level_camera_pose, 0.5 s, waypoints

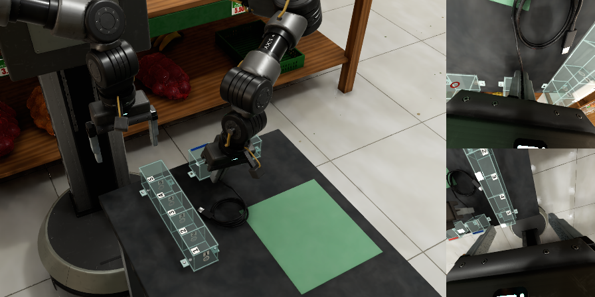R -197 722 779, 0 100 0, -90 0 -43, 110. L -8 875 843, -28 95 15, -86 -18 -48, 3. Camera 909, 1 68 73, 100 -1 0
R451680445500600500410500457110 L498719461472595515414482452003

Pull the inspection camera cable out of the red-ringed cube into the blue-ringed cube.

L497719464472595516413483453000
